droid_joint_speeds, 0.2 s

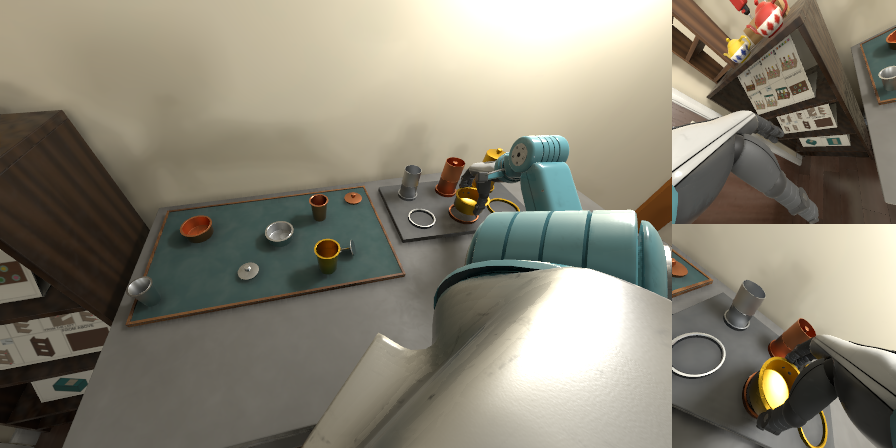R joints -22 33 76 103 43 -81 1, 186 -708 882, 0 -1 -100, 63 -78 0, 70, tips 15 2 124, 21 88 125, 4 87 125. L joints 117 61 -103 120 66 -69 64, 516 257 1015, 0 0 -100, -100 0 0, 96, tips 15 12 123, 21 -106 124, 4 -106 125. Torso joints 272. Base. Head -52 45. Camera 133 -64 1329, 44 -55 -71, -79 -62 0

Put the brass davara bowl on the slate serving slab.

[0.00, 0.20, 0.26, -0.62, -0.23, 0.16, 0.09, 0.42, 0.000, 0.000, 0.000, 0.000, 0.000, 0.000, 0.000, 0.000, 0.000, 0.00, 0.00, 0.00, 0.00, 0.00, 0.00, 0.00, 0.00, 0.000, 0.000, 0.000, 0.000, 0.000, 0.000, 0.000, 0.000, 0.000, 0.000, 0.000, 0.000, 0.00, 0.00, 0.00]
